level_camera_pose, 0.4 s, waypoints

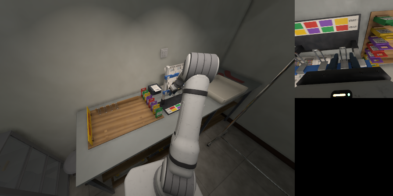R 222 553 689, -16 94 30, -89 0 -46, 36. Base. Head -14 41. Camera 715, 0 66 75, 100 0 0
R555638422484594530411500454036 B500500500 E500500

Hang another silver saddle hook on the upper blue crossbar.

R556632419483593532411500454036
